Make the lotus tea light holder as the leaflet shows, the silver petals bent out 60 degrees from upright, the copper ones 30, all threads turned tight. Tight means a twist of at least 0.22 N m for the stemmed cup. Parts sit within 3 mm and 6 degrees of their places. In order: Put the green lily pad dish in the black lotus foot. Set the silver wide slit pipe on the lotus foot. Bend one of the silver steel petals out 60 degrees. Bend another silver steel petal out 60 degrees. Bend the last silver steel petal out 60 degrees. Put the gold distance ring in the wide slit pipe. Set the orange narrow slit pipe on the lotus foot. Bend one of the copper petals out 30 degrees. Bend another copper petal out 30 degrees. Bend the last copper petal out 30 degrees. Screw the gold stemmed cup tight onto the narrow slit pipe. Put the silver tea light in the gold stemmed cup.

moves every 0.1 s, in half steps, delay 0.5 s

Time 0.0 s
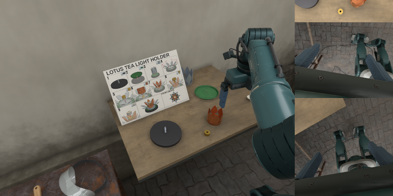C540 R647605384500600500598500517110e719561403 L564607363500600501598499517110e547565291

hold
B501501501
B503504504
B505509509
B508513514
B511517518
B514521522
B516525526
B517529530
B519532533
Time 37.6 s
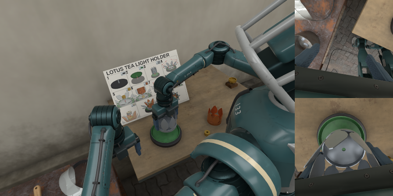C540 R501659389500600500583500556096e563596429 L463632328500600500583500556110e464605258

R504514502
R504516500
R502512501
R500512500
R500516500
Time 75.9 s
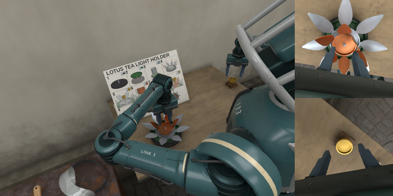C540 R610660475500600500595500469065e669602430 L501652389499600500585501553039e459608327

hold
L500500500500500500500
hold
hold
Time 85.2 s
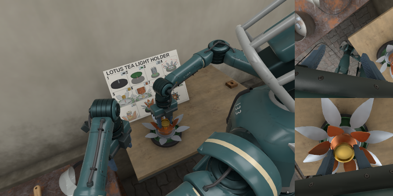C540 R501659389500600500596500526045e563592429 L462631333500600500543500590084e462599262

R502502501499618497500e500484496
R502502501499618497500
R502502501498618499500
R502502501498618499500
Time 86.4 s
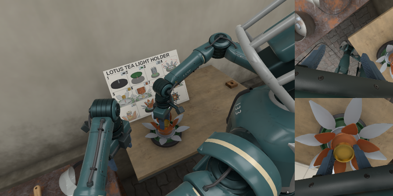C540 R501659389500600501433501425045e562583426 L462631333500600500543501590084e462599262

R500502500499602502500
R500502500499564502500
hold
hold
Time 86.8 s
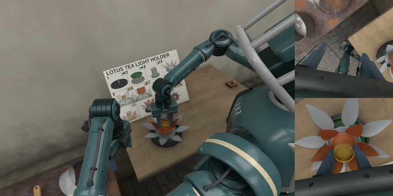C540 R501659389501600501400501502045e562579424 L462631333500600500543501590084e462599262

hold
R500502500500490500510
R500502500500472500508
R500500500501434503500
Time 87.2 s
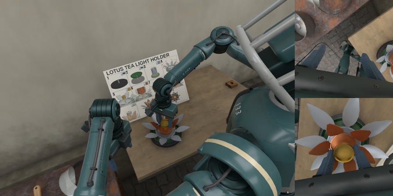C540 R501659389500600500418500558045e562577423 L462631333500600500543500590084e462599262

R500500500501398503500e503512511
R500500500500380500500
R498500499500376500500
R500500500500376500500
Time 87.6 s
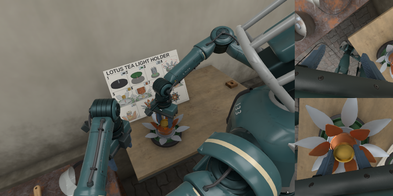C540 R501660389501600500416501554053e562578423 L462631333500600500543501590084e462599262

R500500500502376501500
R500500500502378501500
R500500500500376500500
R500500500500376500500
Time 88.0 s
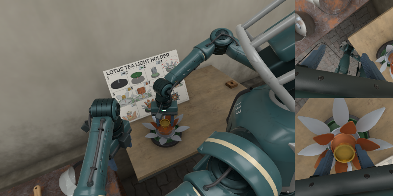C540 R501660389500600500401500484053e562581425 L462631333500600500543500590084e462599262

R500500500500376500500
R500500500500378500500e503508504
R500500500499376502500
R500500500499376502500
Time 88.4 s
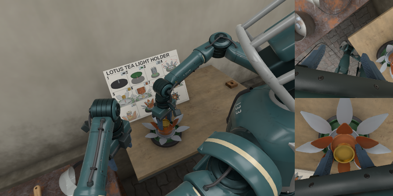C540 R501660389500600500451500413053e563586427 L462631333500600500543500590084e462599262

R500500500500376500500
R500500500502376501500
R500500500502376501500
R500500500500378500500
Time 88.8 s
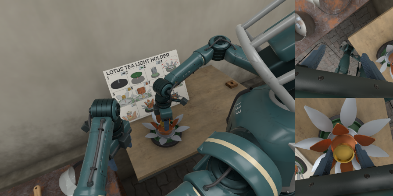C540 R501659389500600500537500407053e563588428 L462631333500600500543501590084e462599262

R500500500500378500500
R500500500500378500500
R500502500502376501500e498502499
R500500500502376501500
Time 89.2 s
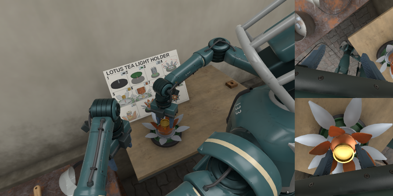C540 R501659389500600500596500471053e563592429 L462631333500600500543500590084e462599262

R500500500500378500500
R500500500500380500500
R500500500500392500500
R500500500500434500500
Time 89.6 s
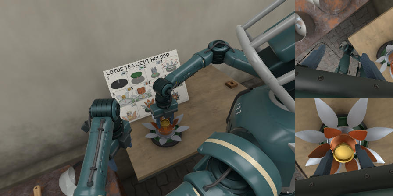C540 R501659389500600500583500556053e563594429 L462631333500600500543501590084e462599262

R500500500500474500500
hold
hold
R500500500500512500460
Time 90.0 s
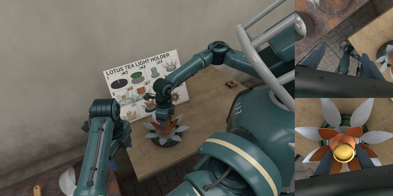C540 R501659389500600500510500599053e563595430 L462631333500600500543501590084e462599262

R500500500500530500460
R500500500500566500460
R500500500500600500500
R500502500500620500500
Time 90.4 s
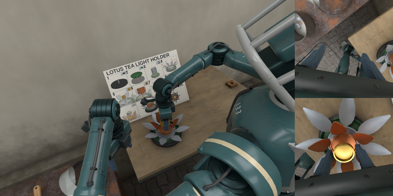C540 R501659389500600500490500599053e563596430 L462631333500600500543501590084e462599262

R500502500498624499460e499486497
R500502500498624499490
R500502500500622500490
R502502501500624500490
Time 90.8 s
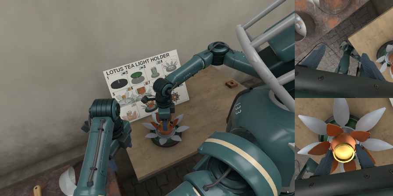C540 R501659389500600500523500597051e563595429 L462631333500600500543501590084e462599262

R502502501498624499500
R502502501498624499500
R502502501498622499500
R502502501498622499500
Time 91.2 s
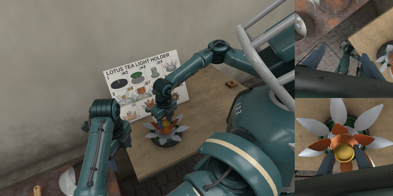C540 R501659389500600500590500543045e563592429 L462631333500600500543500590084e462599262

R502502501498624499500
R504502502499626497500e498482495
R504502502499626497500
R504502500498624499500
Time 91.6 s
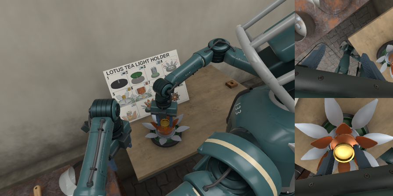C540 R501659389500600500590500457044e563591428 L462631333500600500543500590084e462599262

R503502499498622499500
R503502499496622498500
R503502499496624498500
R503502499497624501500
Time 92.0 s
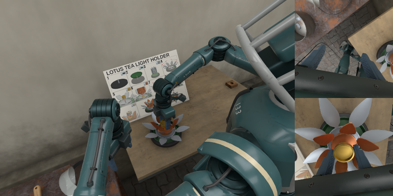C540 R501659389499600500522501402044e563587427 L462631333500600500543500590084e462599262

R503502499497624501500e500476491
R503502499497624501500
R501502498497624501500
R501502498497620501500
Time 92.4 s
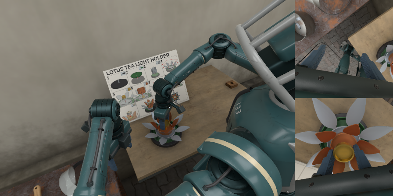C540 R501660389500600501438501421045e562584426 L462631333500600500543501590084e462599262

R501502498499606502500
R501502498499566502500
hold
R500502500500504500500
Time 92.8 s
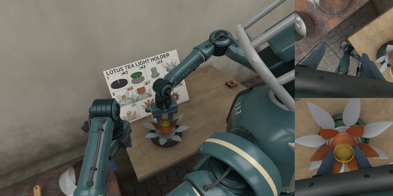C540 R501660389500600501400500500044e562580424 L462631333500600500543501590084e462599262

hold
hold
R500500500500488500510
R501500498500472500508
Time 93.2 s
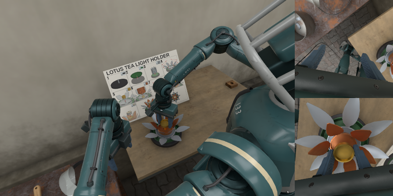C540 R501660389500600500418500558044e562577423 L462631333500600500543500590084e462599262

R500500500500434500500
R500500500502398501500
R499500502502380501500
R498500499500378500500
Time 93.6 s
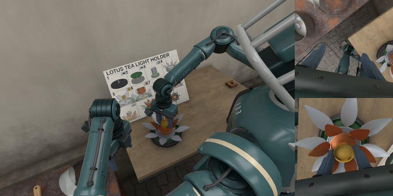C540 R501660389500600500417500556048e562577423 L462631333500600500543501590084e462599262

R500500500500376500500
R500502500500376500500
R500500500500376500500
R500500500500378500500
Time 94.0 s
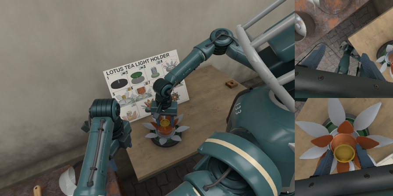C540 R501660389500600500400500495052e562581425 L462631333500600500543501590084e462599262

R500500500499376502500
R500500500499376502500e503512506
R500500500502378501500
R500500500502376501500
